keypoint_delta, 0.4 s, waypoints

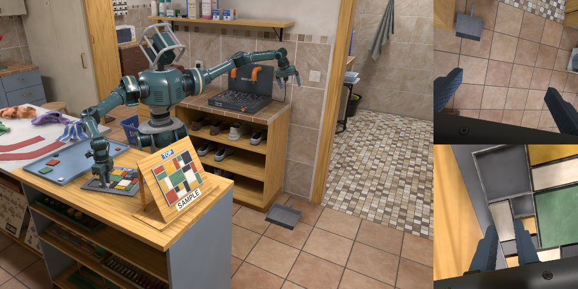R -533 860 1349, 0 100 0, 25 0 97, 23. L 454 573 2013, 36 93 5, 80 -28 -53, 110. Base. Camera 1756, 0 44 90, 100 0 0

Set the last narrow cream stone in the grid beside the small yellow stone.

R500500500496499485504499514 B500500500
